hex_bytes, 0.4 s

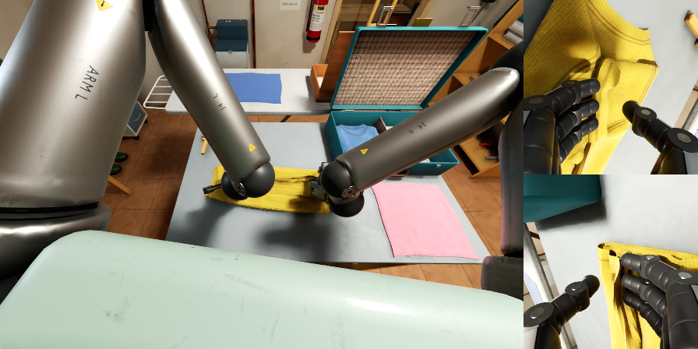R 207 535 320, 8 72 69, -9 69 -71, 22, tips 0 -21 145, 23 19 147, 0 19 146, -23 19 146. L -91 525 310, -17 82 54, -24 -57 79, 23, tips 0 21 145, 23 -20 147, 0 -20 147, -23 -20 146. Base. Head 8 58. Camera 577, 0 85 53, 100 0 0

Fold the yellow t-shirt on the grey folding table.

8068997666797F57E4C978007F280180081E80180081080080081E8018067487949627E881FC798008188018007F18008007F08008007F1800800800800800800
